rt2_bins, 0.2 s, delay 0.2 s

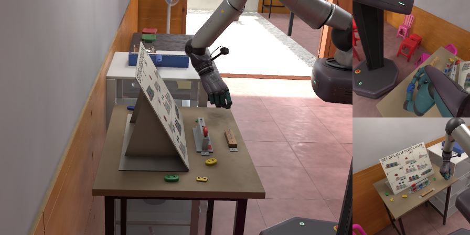R 446 -13 810, -22 -17 -96, -57 82 -1, 14, tips 18 26 107, 18 66 108, 6 45 65, -10 42 57, -22 42 52. Base. Camera 359 1542 1373, 15 -92 -37, -98 -18 4

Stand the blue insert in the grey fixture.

0 130 148 136 140 105 121 255 128 128 128 128 128 128 128 128 128 128 128 128 128 128 128 128 128 128
